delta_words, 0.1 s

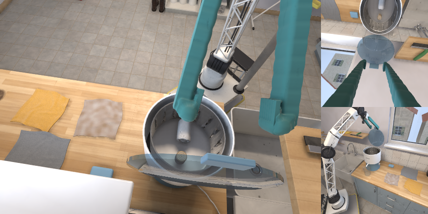R 107 212 113, -11 59 -80, 99 0 -14, 92. Camera 913, 5 88 47, 100 -5 0

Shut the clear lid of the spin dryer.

R down 1 tipaway 0
